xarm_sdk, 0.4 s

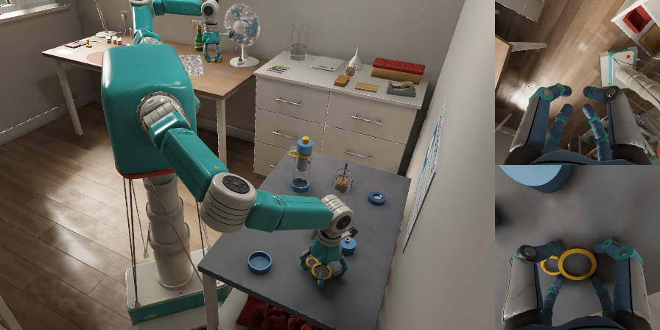R 376 -570 12, 0 0 -100, -55 -84 0, 70, tips 0 -42 123, 40 0 123, 0 41 123, -42 0 123. L 324 480 262, -1 0 -100, 57 -82 -1, 28, tips 0 21 123, 21 0 123, 0 -20 123, -20 0 123. Base. Camera -20 -1099 810, 26 77 -58, 95 -31 1
right.set_servo_cartesian([375.7, -570.0, 12.0, 179.9, 0.2, -33.1])
right.set_gripper_position(471)
right.move_thumb(0.0, -41.9, 123.4)
right.move_index(40.4, 0.0, 122.7)
right.move_middle(0.0, 41.3, 122.7)
right.move_ring(-41.5, 0.0, 122.8)
left.set_servo_cartesian([323.9, 480.1, 262.0, -179.6, 0.2, 35.0])
left.set_gripper_position(186)
left.move_thumb(0.0, 20.6, 122.9)
left.move_index(20.7, 0.0, 123.4)
left.move_middle(0.0, -20.4, 123.3)
left.move_ring(-20.5, 0.0, 123.4)
base.move(0.0, 0.0, 0.0)

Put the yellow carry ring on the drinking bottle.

right.set_servo_cartesian([374.7, -569.5, 9.8, 180.0, 0.6, -32.9])
right.set_gripper_position(368)
right.move_thumb(0.0, -32.9, 123.3)
right.move_index(35.4, 0.0, 123.6)
right.move_middle(0.0, 34.2, 123.4)
right.move_ring(-34.2, 0.0, 123.5)
left.set_servo_cartesian([324.5, 479.7, 262.1, -179.5, 0.2, 35.0])
left.set_gripper_position(187)
left.move_thumb(0.0, 20.4, 122.9)
left.move_index(21.1, 0.0, 122.6)
left.move_middle(0.0, -20.5, 122.9)
left.move_ring(-21.1, 0.0, 122.6)
base.move(0.1, 0.0, 0.0)
